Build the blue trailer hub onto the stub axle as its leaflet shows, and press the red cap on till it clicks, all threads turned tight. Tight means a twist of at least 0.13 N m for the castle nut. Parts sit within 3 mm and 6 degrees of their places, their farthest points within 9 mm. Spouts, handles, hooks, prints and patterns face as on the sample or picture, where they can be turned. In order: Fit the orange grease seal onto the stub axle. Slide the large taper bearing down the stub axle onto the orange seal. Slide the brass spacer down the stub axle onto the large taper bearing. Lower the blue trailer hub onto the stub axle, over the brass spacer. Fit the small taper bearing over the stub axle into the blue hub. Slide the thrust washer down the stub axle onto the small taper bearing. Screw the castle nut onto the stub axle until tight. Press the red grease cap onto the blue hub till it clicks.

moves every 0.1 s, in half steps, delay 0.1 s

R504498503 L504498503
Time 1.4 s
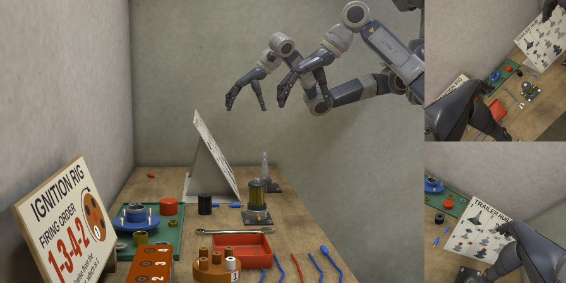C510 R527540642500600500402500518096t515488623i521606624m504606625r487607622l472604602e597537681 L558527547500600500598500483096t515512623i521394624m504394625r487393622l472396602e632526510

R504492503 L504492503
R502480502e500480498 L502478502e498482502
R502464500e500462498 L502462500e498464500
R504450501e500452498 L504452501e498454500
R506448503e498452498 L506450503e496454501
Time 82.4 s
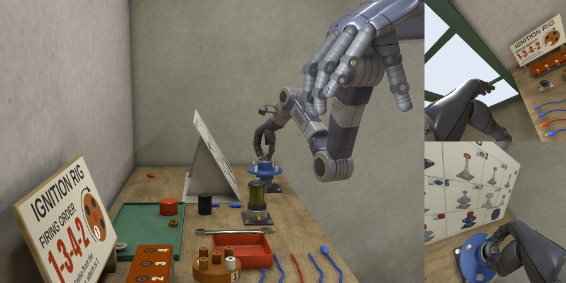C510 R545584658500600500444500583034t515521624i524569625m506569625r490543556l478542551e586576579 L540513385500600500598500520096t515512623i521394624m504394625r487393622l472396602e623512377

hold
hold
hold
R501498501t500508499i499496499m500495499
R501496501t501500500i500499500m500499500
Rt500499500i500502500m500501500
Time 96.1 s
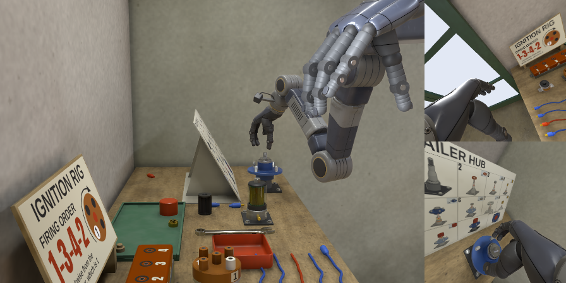C510 R540571641500600500450500587059t515510624i524583625m506584625r490540563l478540558e585576578 L540513385500600500598500520096t515512623i521394624m504394625r487393622l472396602e623512377

R467492404499506501500r500500502l501500501
R468496405499506501500r500500502l501500501
R468498405499508499500
R467500404499508499500
R467500404499506501500
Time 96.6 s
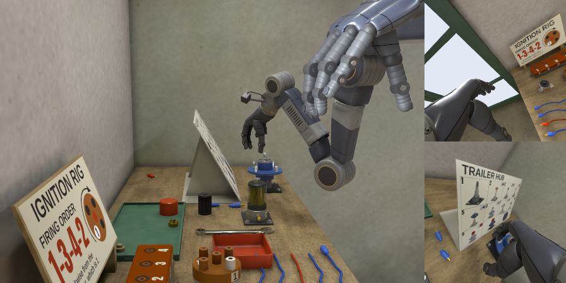C510 R532570617500600500456500590059t515510624i524583625m506584625r490540566l479539559e585578570 L540513385500600500598500520096t515512623i521394624m504394625r487393622l472396602e623512377

R466498405499506501500
R466498408500508500500
R471500428500506500500
R475504449497504500500e479498479
R478504460e475500460
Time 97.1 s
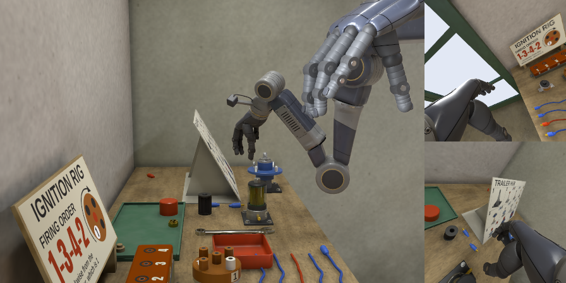C510 R522569594500600501461499592059t515510624i524583625m506584625r490540566l479539559e582579566 L540513385500600500598500520096t515512623i521394624m504394625r487393622l472396602e623512377

R478506457499502499500e478500455
R465512445500504500500e475498457
R447520432500506500500e471496462
R433528431500506500500e466492471
R426534438500506500500
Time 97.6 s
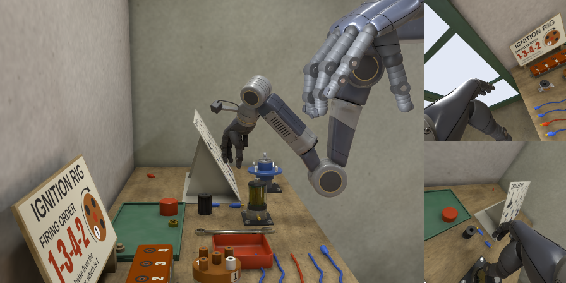C510 R510574577500600500466500594059t515510624i524583625m506584625r490540566l479539559e574578554 L540513385500600500598500520096t515512623i521394624m504394625r487393622l472396602e623512377

R423540450499508501500
R420544458499508501500
R417544464499506501500
R418546465499506501500
R420550467499508501500
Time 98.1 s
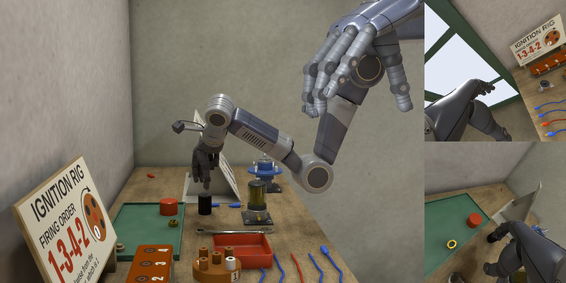C510 R487586565501600500473500596059t515510624i524583625m506584625r490540566l479539559e562573550 L540513385500600500598500520096t515512623i521394624m504394625r487393622l472396602e623512377

R421552468499508501500
R435554474500506503500
R454554481500506503500
R475544491499506501500
R490530498499504501500
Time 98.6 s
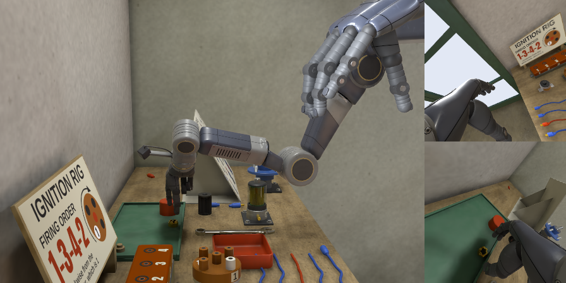C510 R471600558500600500480500598059t515510624i524583625m506584625r490540566l479539559e553568546 L540513385500600500598500520096t515512623i521394624m504394625r487393622l472396602e623512377

R499518501
hold
R503500503500500500500
hold
Rt500503500i500497500m500498500
R500512503t500511500i500489500m500489500
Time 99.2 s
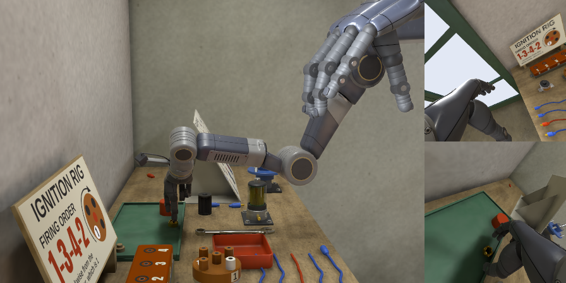C510 R471603558500600500480500598058t515510624i524582625m506583625r490540566l479539559e553568546 L540513385500600500598500520096t515512623i521394624m504394625r487393622l472396602e623512377

R501528504t500512500i500488500m500488500
R503530503t500511500i500488500m500488500
R501522501t500510500i500488500m500488500
R501512501t500510500i500489500m500489500
Rt500510500i500495500m500495500
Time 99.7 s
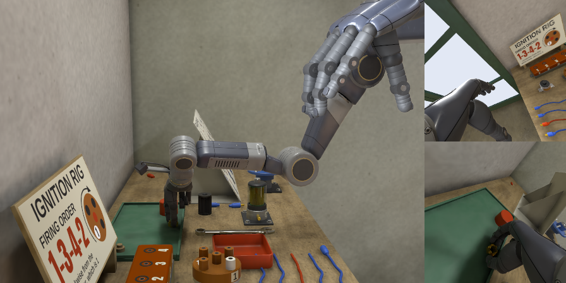C510 R471609558500600500480500598022t515527625i524563626m506564626r490540566l479539559e554568546 L540513385500600500598500520096t515512623i521394624m504394625r487393622l472396602e623512377

Rt499500500
Rt500505498i499497499m500497498
Rt501511496i498493498m500493497r500500497l500500498
Rt502517494i498492497m499491496
Rt501516495r500500497l501500497
